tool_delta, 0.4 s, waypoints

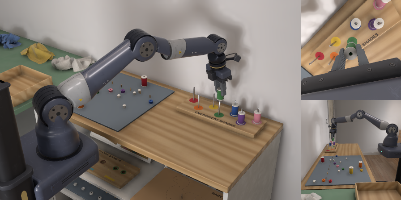R 273 870 1541, 16 98 8, 49 -1 -87, 28. Base. Camera 1009, -1 51 86, 100 3 0

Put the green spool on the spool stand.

R494500527500500500497 B500500500
